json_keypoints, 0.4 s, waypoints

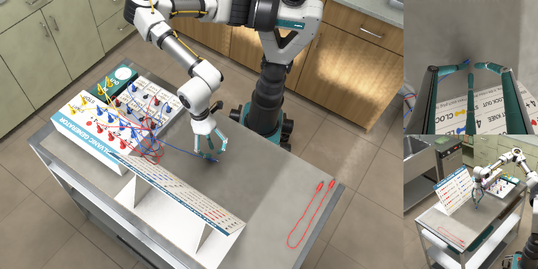R 560 -179 86, 3 24 -97, 87 46 14, 22, tips 0 -17 200, 15 9 200, -15 9 200. Base. Camera 1186 -84 1157, -54 -12 -84, -23 97 1
{"arm": {"points": [556.6, -207.9, 202.3, 541.2, -188.9, 82.9, 578.2, -169.3, 88.7], "thumb": [0.0, -17.3, 199.6], "index": [15.4, 8.6, 199.8], "middle": [-15.3, 8.8, 199.7]}, "base": [0.0, 0.0, 0.000]}

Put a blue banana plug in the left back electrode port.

{"arm": {"points": [553.6, -213.4, 140.4, 535.8, -191.9, 21.8, 573.0, -172.9, 27.1], "thumb": [0.0, -17.1, 199.5], "index": [15.5, 8.8, 199.8], "middle": [-15.3, 9.1, 199.5]}, "base": [0.1, 0.1, 0.000]}
